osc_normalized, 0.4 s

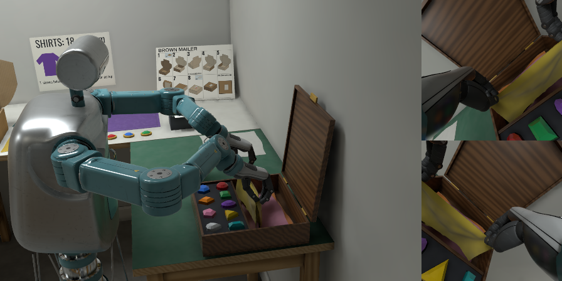R 581 -206 136, 11 0 -99, 99 1 11, 0, tips 16 42 122, 20 56 125, 4 55 124. L 579 -12 135, 12 0 -99, -99 0 -12, 0, tips 16 -44 122, 20 -57 124, 4 -55 123. Base. Camera 281 -1444 899, 12 90 -41, 99 -15 -5

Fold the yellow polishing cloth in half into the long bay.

[0.099, 0.002, -0.109, 0.007, -0.114, 0.000, 1.00, 0.000, 0.000, 0.000, 0.000, 0.000, 0.000, 0.000, 0.000, 0.000, 0.103, -0.003, -0.103, 0.008, -0.100, 0.001, 1.00, 0.000, 0.000, 0.000, 0.000, 0.000, 0.000, 0.000, 0.000, 0.000, 0.000, 0.000, 0.000]
